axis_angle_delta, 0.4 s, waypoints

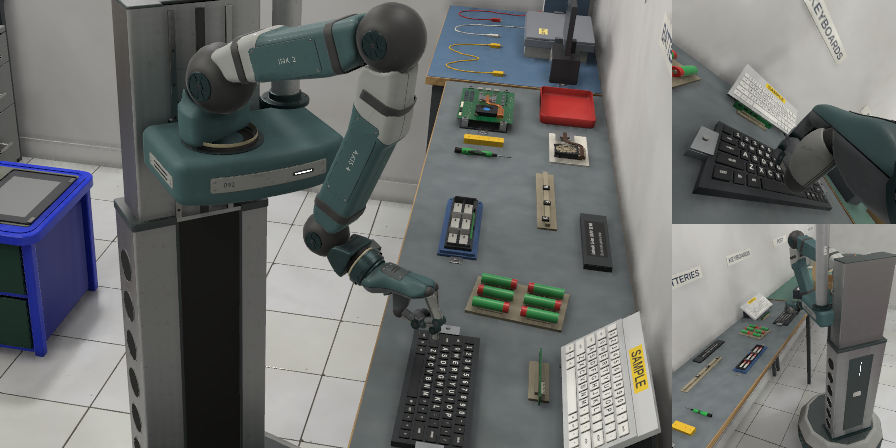R 427 204 54, 45 23 -87, 77 39 50, 0, tips 21 44 80, 18 47 124, 6 44 74. Base. Camera 1456 -560 922, -77 43 -47, 47 88 4

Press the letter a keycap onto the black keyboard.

position: 3.9 -7.5 2.4; rotation: 0.01 0.01 -1.00 11.4; thumb: 0.0 0.0 0.0; index: -0.1 0.1 0.0; middle: 0.0 0.0 0.1
base: 0.0 0.0 0.0
